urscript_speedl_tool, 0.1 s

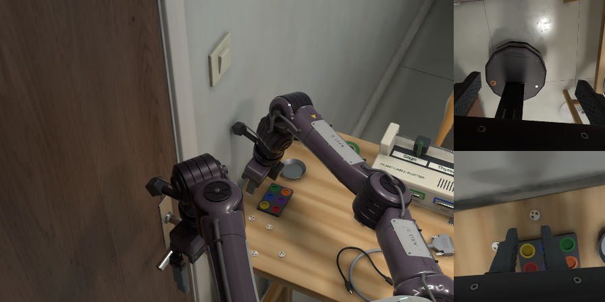R 17 1379 1193, -22 97 14, 54 0 84, 26. L -73 1054 742, 0 100 0, 61 0 79, 110. Camera 1439, -3 73 69, 100 4 0

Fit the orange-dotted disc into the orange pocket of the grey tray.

speedl(in_tool([0.027, 0.006, 0.038, 0.00, 0.00, 0.00]), a=5) # right
rq_move(195) # right
speedl(in_tool([-0.005, 0.000, -0.002, 0.00, 0.00, 0.00]), a=5) # left
rq_move(0) # left
